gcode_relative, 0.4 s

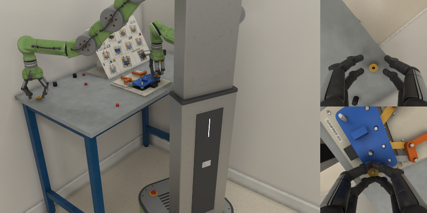R 340 1 54, 0 0 -100, 100 -1 0, 0, tips 20 -6 144, 18 2 144, -18 5 145, -18 -2 143. L 415 627 41, 0 0 -100, 28 96 0, 47, tips 18 32 146, 18 -31 147, -18 -31 146, -18 31 146. Base. Camera -1185 742 776, 79 -39 -48, -45 -89 -1

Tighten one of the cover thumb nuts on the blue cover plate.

T1 G91 G1 X-0.1 Y-0.6 Z11.2 A0.0 B0.0 C5.4 S22.8
T1 M100 (thumb) -0.1 -7.0 2.1
T1 M100 (index) 0.0 14.1 3.6
T1 M100 (middle) 0.0 11.1 3.0
T1 M100 (ring) 0.0 -15.9 4.7
T2 G91 G1 X0.0 Y0.0 Z0.0 A0.0 B0.0 C0.0 S46.6
